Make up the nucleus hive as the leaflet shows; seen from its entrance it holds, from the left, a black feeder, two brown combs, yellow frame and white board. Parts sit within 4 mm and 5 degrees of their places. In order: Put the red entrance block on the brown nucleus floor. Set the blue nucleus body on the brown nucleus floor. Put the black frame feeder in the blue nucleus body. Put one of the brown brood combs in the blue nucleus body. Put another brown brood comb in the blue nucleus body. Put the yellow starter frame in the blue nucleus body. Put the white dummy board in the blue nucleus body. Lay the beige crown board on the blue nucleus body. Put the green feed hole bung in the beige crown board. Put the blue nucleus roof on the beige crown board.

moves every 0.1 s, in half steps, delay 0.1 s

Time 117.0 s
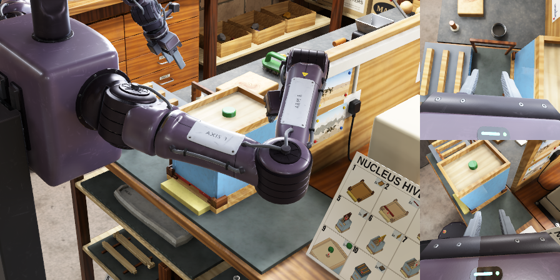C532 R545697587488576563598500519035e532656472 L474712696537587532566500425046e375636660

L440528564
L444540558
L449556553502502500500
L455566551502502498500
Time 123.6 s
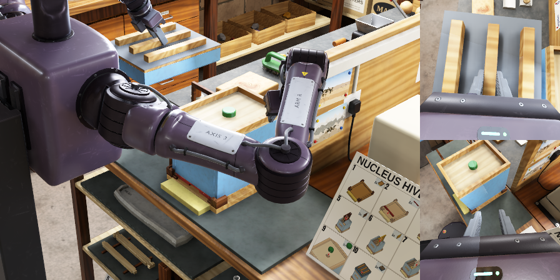C532 R545697587488576563598500519035e532656472 L470700701539586534565500424024e372637660

L570492415e565478509
L568494417
L570494416
L568498417
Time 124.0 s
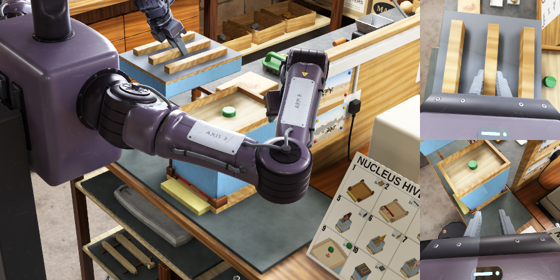C532 R545697587488576563598500519035e532656472 L488700682538586534566500425024e387632661

L568500417
L566502417e591486489
L568502417502502498500e595486482
L566506419e594492476
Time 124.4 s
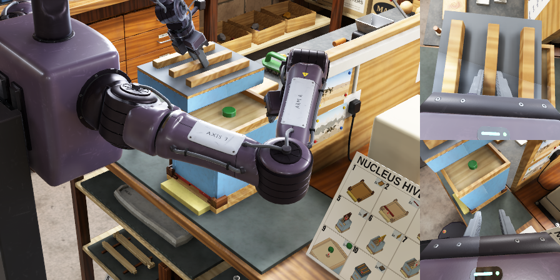C532 R545697587488576563598500519035e532656472 L503702664539586534566500425024e406630659

L564506421
L557506428
L541502446
L523500466
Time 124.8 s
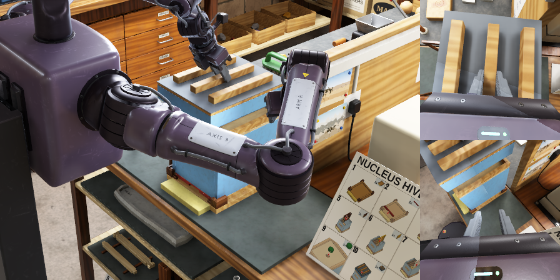C532 R546697587488576563598500519035e532656472 L517705649539586534566500424024e423630653

L507496485
hold
hold
hold
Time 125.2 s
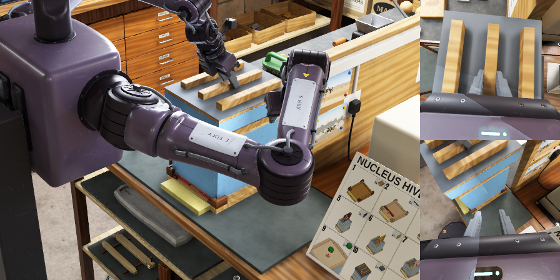C532 R545697587488576563598500519035e532656472 L518705647539586534565500424024e424630653

L498492498500498500500
hold
L496496498
L494500499
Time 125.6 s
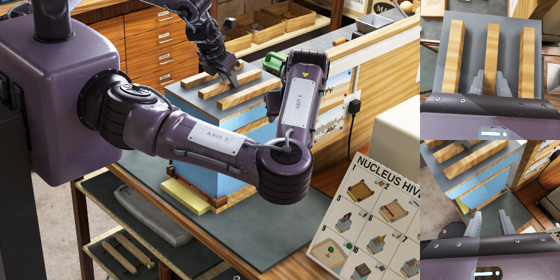C532 R546697587488576563598500519035e532656472 L519705647539586534566500425024e425630652

L492506501
L494514501500498498500
L494520501
L496524498502498500500
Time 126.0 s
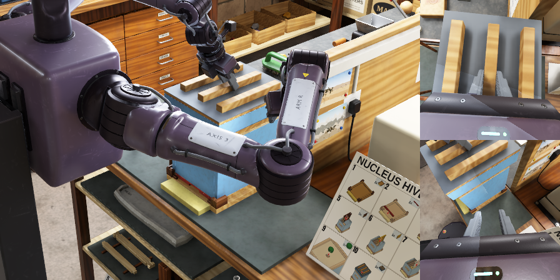C532 R545697587488576563598500519035e532656472 L518709647539586534567500425024e425632653

L496526498
L496526498500500500500
L496524498
L494522499
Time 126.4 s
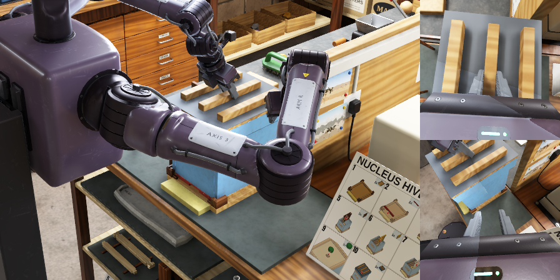C532 R546697587488576563598500519035e532656472 L519715647538586535567500426024e427635653

L494518499
L496510498
L496504498
hold
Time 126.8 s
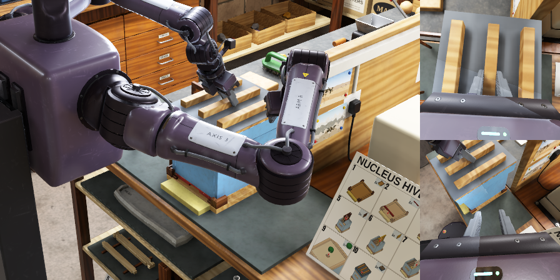C532 R545697587488576563598500519035e532656472 L518720647538586535567500426024e427637653

L494494499
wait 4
L492494501
Le504496498
hold
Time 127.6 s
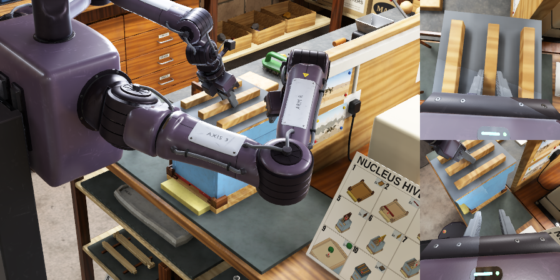C532 R546697587488576563598500519035e532656472 L518720647538586535567500426024e427637653

hold
L496498498500500500520
hold
hold
hold
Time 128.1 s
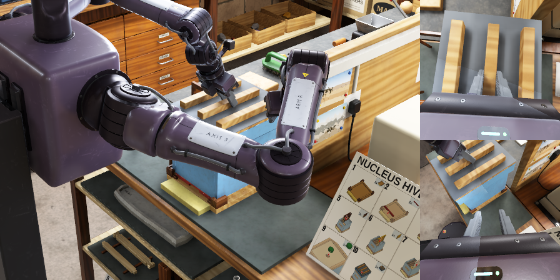C532 R545697587488576563598500519035e532656472 L518720647538586535567500426024e427637653

hold
hold
hold
L496490500
L494478503500500500536
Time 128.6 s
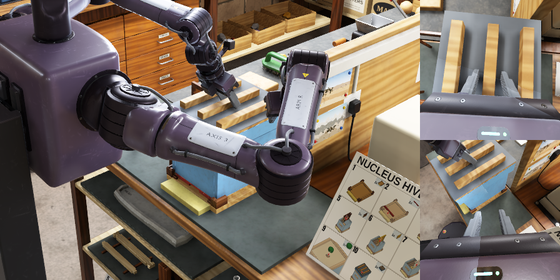C532 R545697587488576563598500519035e532656472 L518720647538586535567500426044e427636653

L485462510
L470454519
L443454536
L423456550
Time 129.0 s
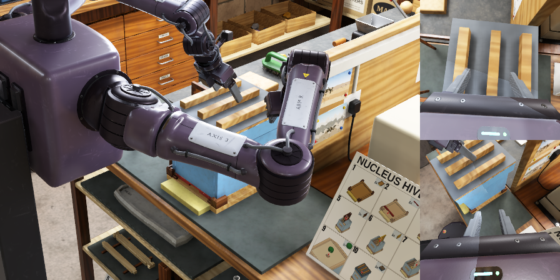C532 R546697587488576563598500519035e532656472 L514712650538586535567500426080e419633656

L414458559e408484525
L414460561e404488520
L417462557e407496513
L425464550e416500507
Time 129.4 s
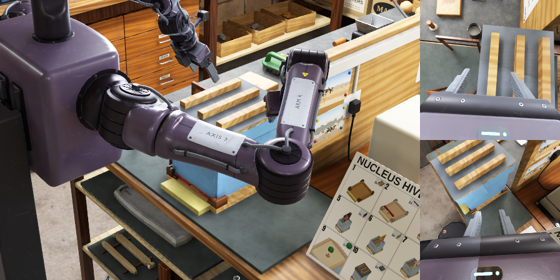C532 R545697587488576563598500519035e532656472 L496703663539586535567500426080e397630661

L443472536
L464482524
L483492512
hold
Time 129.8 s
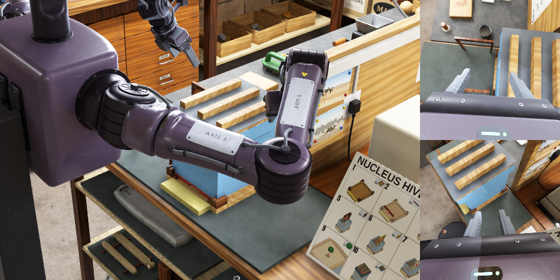C532 R545697587488576563598500519035e532656472 L485698671538586535567500426080e386631661

hold
hold
hold
hold
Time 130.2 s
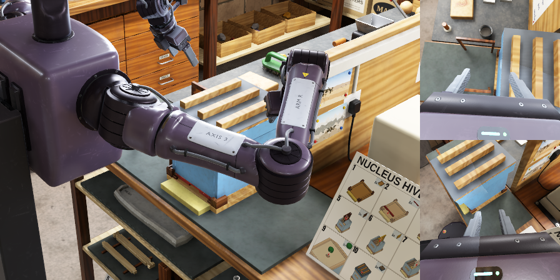C532 R545697587488576563598500519035e532656472 L485698671538586535567500426080e386631661

hold
hold
hold
hold
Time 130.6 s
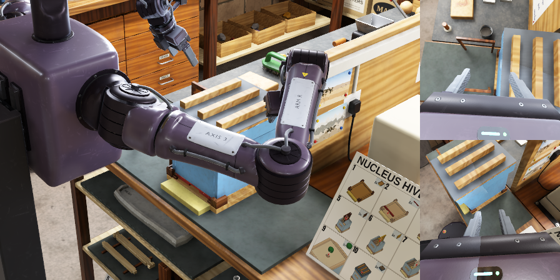C532 R545697587488576563598500519035e532656472 L485698671538586535567500426080e386631661

hold
hold
hold
hold
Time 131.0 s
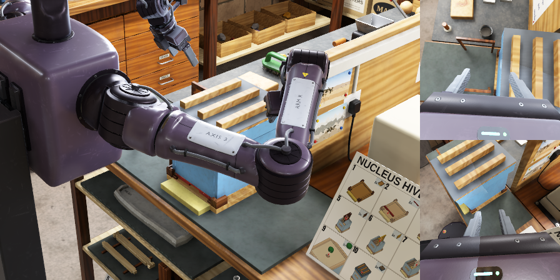C532 R545697587488576563598500519035e532656472 L485698671538586535567500426080e386631661

done
